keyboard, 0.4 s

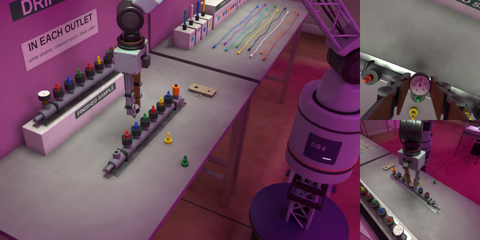R -136 778 1153, 0 100 1, 24 -1 97, 41. Base. Camera 919, 2 59 81, 100 -4 0

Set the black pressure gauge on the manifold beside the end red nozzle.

> a10 r14 s40 q28 x6
